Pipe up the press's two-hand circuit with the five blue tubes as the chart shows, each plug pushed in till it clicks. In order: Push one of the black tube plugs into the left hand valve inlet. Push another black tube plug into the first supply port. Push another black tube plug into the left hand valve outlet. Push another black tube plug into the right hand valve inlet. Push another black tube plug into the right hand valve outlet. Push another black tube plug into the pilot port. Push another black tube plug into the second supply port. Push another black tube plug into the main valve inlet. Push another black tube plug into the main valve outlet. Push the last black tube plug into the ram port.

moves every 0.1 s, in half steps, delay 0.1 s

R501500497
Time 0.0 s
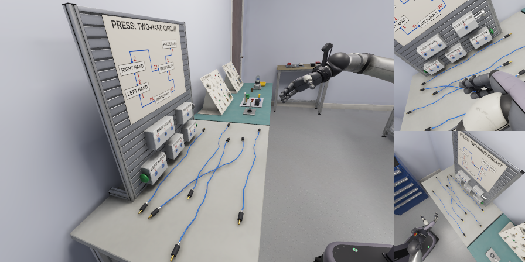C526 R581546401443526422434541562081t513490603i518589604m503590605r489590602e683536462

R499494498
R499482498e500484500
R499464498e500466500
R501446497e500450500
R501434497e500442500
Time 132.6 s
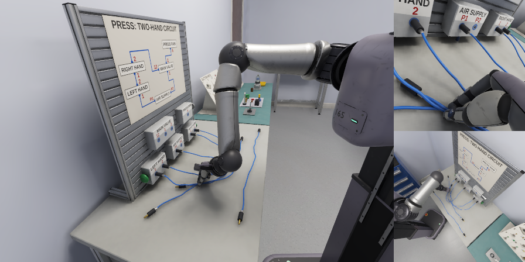C526 R492618377457590495488500599000t512533606i514545606m506537560r492534553e525514386

R501492502r500500498
R502484503m500500497r500500498
R505476504r500500498
R506470505m500500498r500500498
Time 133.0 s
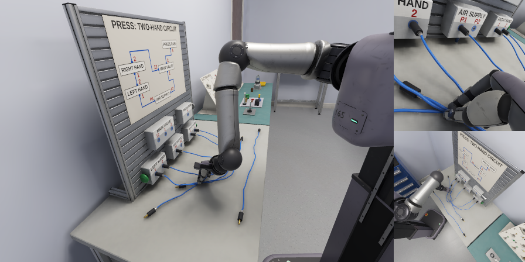C526 R492616377457590495488500599000t512533606i514545606m506537556r492534550e525513387

R506464508m500500498r500501498
R506466508m500500498r500501498
R505470506
R505480504m500501499r500501499
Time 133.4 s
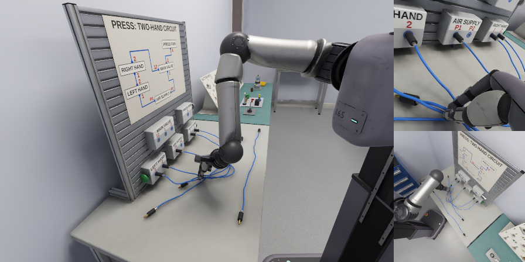C526 R493611379457590495488500599000t512533606i514545606m506537554r492535548e526508389

Rm500501499
Rr500501499
hold
hold
R504492502
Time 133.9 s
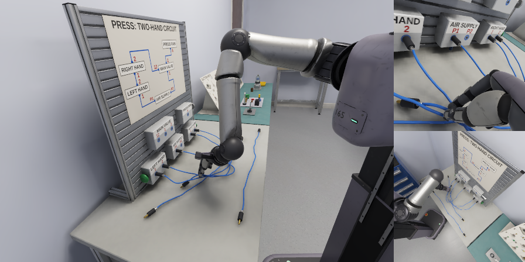C526 R493609379457590495488500599000t512533606i514545606m506538553r492536547e527506390

R508486507
R513474510
R518466511
R519458508
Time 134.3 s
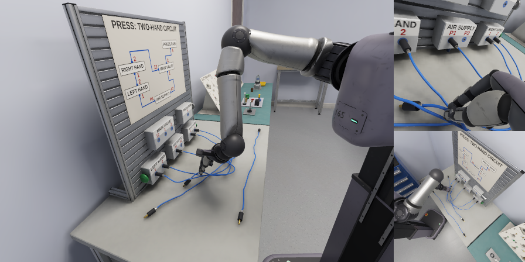C526 R494607380457590495488500599000t512533606i514545606m506538553r492536547e527504391

R518456504
R516454498
R514454495
R510458493
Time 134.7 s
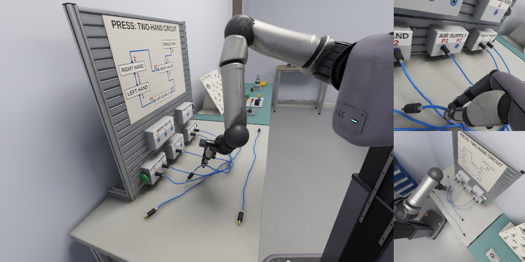C526 R497599381457590495488500599000t512533606i514545606m506538553r492536547e530497393

R505464494
R504474495
R501480494
hold
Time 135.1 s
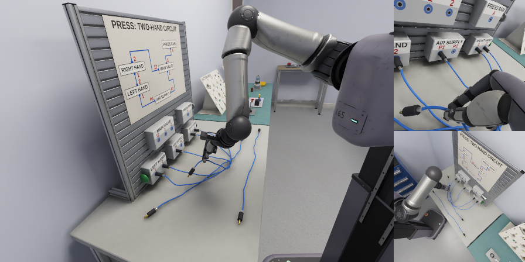C526 R498594380457590495488500599000t512533606i514545606m506538553r492536547e532492394

hold
hold
hold
hold
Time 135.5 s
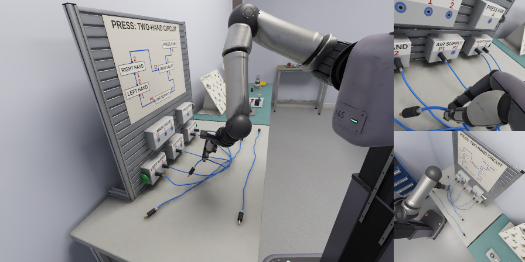C526 R498593380457590495488500599000t512533606i514545606m506538553r492536547e533491394

hold
R500498487
R499496476500496500500
R496496461498490501500
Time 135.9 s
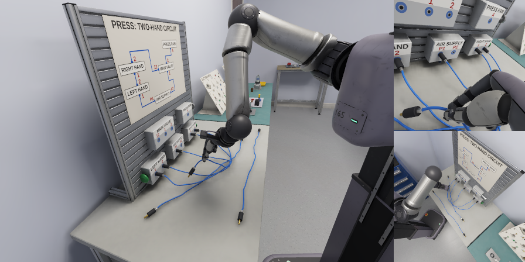C526 R498593379457590495488500599000t512533606i514545606m506538553r492536547e533491394

R494496452500482503500
R493500448500472503500
R493502450500466503500
R494506455498462501500
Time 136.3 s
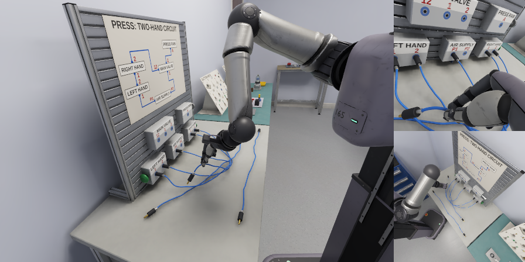C526 R497593371457590489476500597000t512533606i514545606m506538553r492536547e532491390

R495510459497458502500
R497512465498456504500
R496516468500456503500
R497518472500456503500
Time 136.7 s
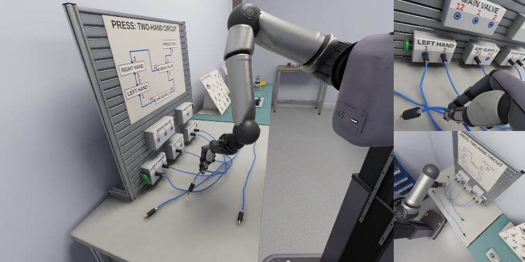C526 R495594365459589478454500589000t512533606i514545606m506538553r492536547e531492388

R498522477498456501500
R498524481497456502500
R501530484497458502500
R504538489500462503500
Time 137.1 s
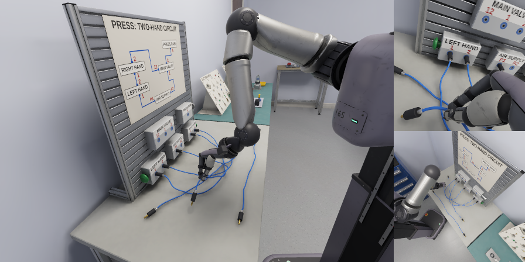C526 R495598360466588468432500574000t512533606i514545606m506538553r492536547e531494389

R505546494500468503500
R510552500
R514554509498490501500
R518552517
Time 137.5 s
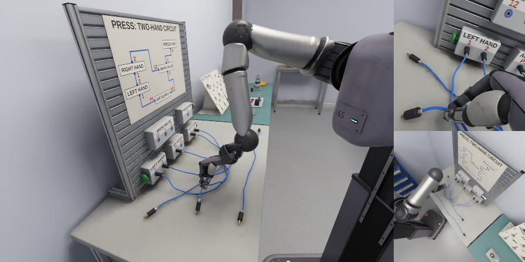C526 R496606360470588462421500561000t513533606i514545606m506538553r492536547e528500391

R521550524
R521542524
R521534522
R516522515
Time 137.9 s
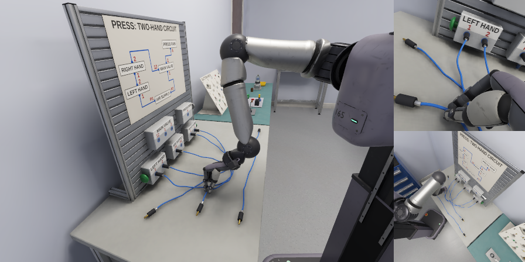C526 R499615363471587461420500561000t512533606i514545606m506538553r492536547e527509393

R511516512
R506508505
hold
hold
